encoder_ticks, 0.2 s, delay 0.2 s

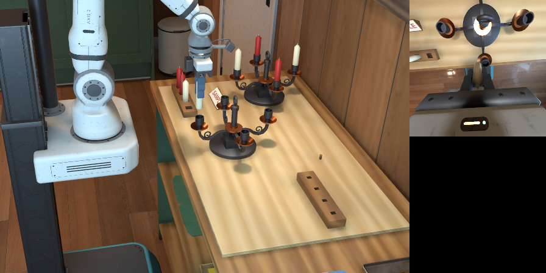R joints 5 -3 137 1 46 -5, 368 -24 208, 0 1 -100, 0 -100 -1, 20. Torso joints 489. Base. Camera -6 -1535 998, 22 83 -52, 97 -24 3
2102,2012,3607,2054,2573,1990,20,489,0,0,2048

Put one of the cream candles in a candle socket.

2148,2020,3608,2045,2565,1949,16,489,0,0,2048
